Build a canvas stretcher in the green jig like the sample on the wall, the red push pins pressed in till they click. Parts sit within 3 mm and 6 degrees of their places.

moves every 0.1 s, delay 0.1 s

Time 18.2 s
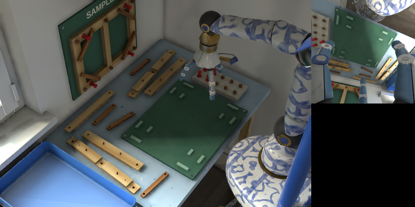C546 R542768539500600500428500431142t500418647i571541647m429541647e608694491

hold
R500498500
R500492500e500492500
R500484500e500483500
R500479500e500479500
R500474500e500479500
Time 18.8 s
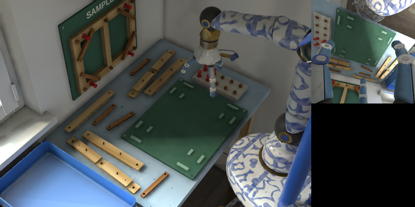C546 R542761539500600500428500431142t500418647i571541647m429541647e608688491

R500475500e500480500
R500479500e500480500
R500482500e500480500
R500480500e500480500
R500480500e500480500
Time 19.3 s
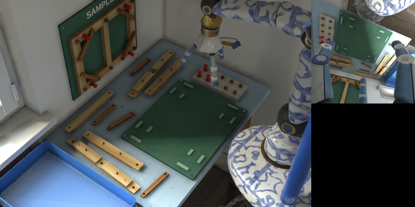C546 R542750539500600500428500431142t500418647i571541647m429541647e608679491

R500480500e500480500
R500480500e500480500
R500483500e500480500
R500490500e500483500
hold
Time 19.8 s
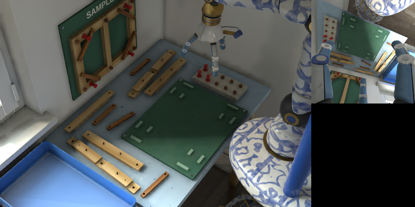C546 R542740539500600500428500431142t500418647i571541647m429541647e608666491

R500499500
hold
hold
hold
R489505494t500504500i496498500m504498500
R477512487t500510500i492495500m508495500
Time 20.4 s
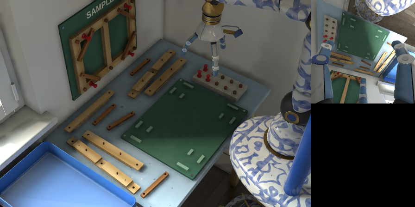C546 R542740539500600500428500431142t500418647i571541647m429541647e607666492

R466522481500499500500t500512500i490494500m510494500
R461530478t500510500i491495500m509495500
R458535476500499500500t500507500i491495500m509495500
R456537475500498501500t500506500i491495500m509495500
R456538475t500505500i491495500m509495500
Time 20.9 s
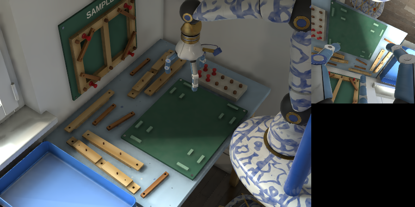C546 R524753529501600500429501430119t500432647i558534647m442534647e595667497

R456538475500499501500t500506500i491495500m509495500
R455537475500499501500t500507500i491495500m509495500
R455537475500498501500t500508500i491494500m510495500
R456538475t500508500i490494500m510494500
R456538475500499501500t500508500i490494500m510494500
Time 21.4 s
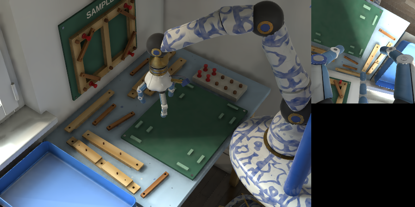C546 R499774515502600500431501428092t500442647i545526647m455526647e571676502

R456538475500498501500t500508500i495498500m504497500
R455538475t500508500i495498500m505497500
R455538474499499502500t500509500i497498500
R455539475t500503500i494496499m506496499
R458540477500499501500t500517496i477486492m523487492
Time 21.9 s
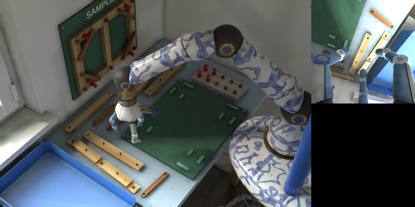C546 R472798499502600500433501426068t500456647i535521647m465520647e542701499

R461542479500498501500t500504500i499500500m501500500
R469544484t500512497i490495497m510495497
R479544489t500496501i511507503m489507503
R488538494t500497501
R495529498i509505502m491505502
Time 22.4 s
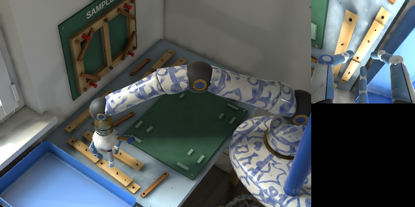C546 R456821490502600500434501425049t500465645i527516645m473516645e529728494

R498516500
hold
hold
hold
hold
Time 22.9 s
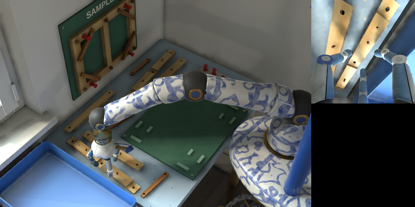C546 R455827490501600500434501424062t500461647i534520647m466520647e529731494

R500509501501499500500
R500519501
R500518501
R500511501t500503500i498498500m502498500
R501506500t500505500i496497500m504497500
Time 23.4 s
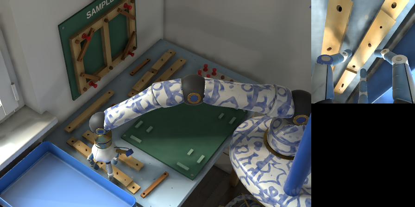C546 R455834490501600501435501424062t500461647i534520647m466520647e528736493

Rt500505500
Rt500505500i496498500m504498500
Rt500505500i496498500m504498500
Rt500505500i496498500m504498500
Rt500500499i496497500m504497500
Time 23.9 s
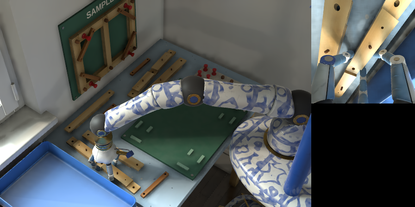C546 R455835490501600501435501424050t500467647i528517647m471517647e528736493

Ri496497500m504497500
Ri495497500m504497500
Ri500499500m505497500
Rt500500501i501500500m505497500
Rt500501500i499498499m501499499
R500500500t500516495i480488491m519488491
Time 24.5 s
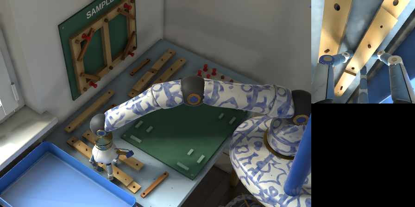C546 R455835490501600501435501424046t500465647i526515647m476515647e528736493

Rt500531486i464479476m534479476
Rt500540478i457475464m541475464
Rt500541477i471476474m529476473
Ri475477476m525477475
hold
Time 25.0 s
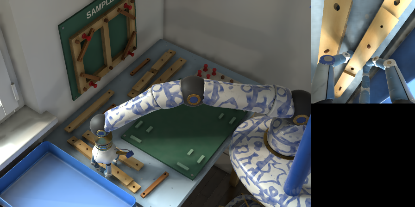C546 R455835490501600501435501424024t500467646i504513639m494513639e527736493

hold
R500493500t500540478i476476474m525476473
R501486500
R505477501500504500500
R512471504501509499500
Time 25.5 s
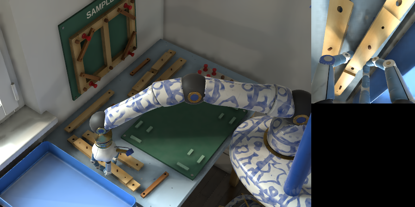C546 R456829490501600501433501425024t500468646i504513640m494513640e529730493

R527472509502514499500
R542478514502518498500e521447501
R550487518502522497500e522453500
R551495518502523497500e520463501
R549499518501523497500e518471501
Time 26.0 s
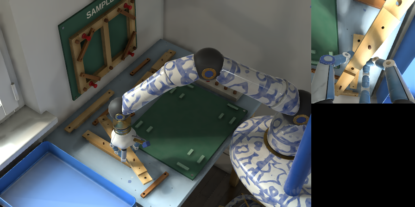C546 R475820497504600503414505450024t500468646i504513640m494513640e537709494

R548499518501523496500e517476501
R546499517501523496500
R545500516501523496500
R545500517501524496500
R545500517501524496500
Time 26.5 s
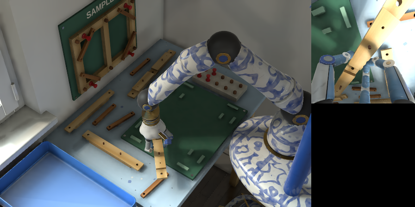C546 R504819507510599501401510497024t500468646i504513640m494513640e548693496

R546500518500523496500
R548500518500523496500
R550500519500523496500
R551500519499522496500
R550502519499520496500
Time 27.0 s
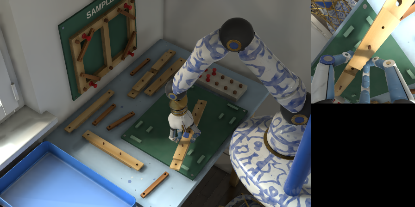C546 R531819517516599495410516540024t500468646i504513640m494513640e557686502

R544506517500517497500
R531512512500512498500
R519516507499507498500
R508511503500503499500
R502503501
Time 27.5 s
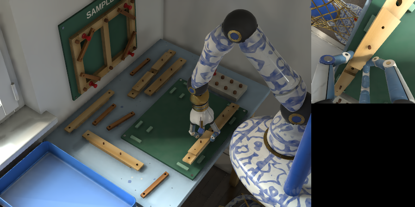C546 R546825522517598490420520557024t500468646i504513640m494513640e558687509

hold
hold
hold
hold
R499505500500500501500
R499510500500499503500
